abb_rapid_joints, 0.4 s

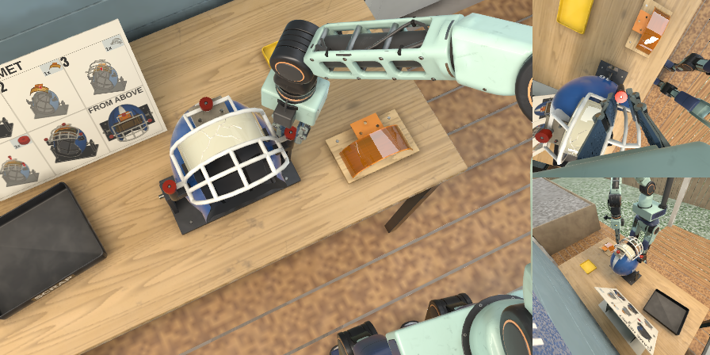R joints 7 40 42 99 -33 53 -89, 495 204 1001, 0 0 -100, -67 -75 0, 25. Torso joints 434. Base. Camera 115 367 1976, 30 -9 -95, -29 -96 0
MoveAbsJ [7.1,40.4,42.4,99.3,-33.1,53.4,-89.4], vmax, fine, tool0;
g_MoveTo 24.6;
Set_torso [434.3];
Set_base [0.0,0.0,0.0];

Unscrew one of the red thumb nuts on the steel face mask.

MoveAbsJ [5.9,39.5,40.3,99.5,-31.1,52.2,-82.8], vmax, fine, tool0;
g_MoveTo 39.6;
Set_base [0.1,-0.2,0.0];
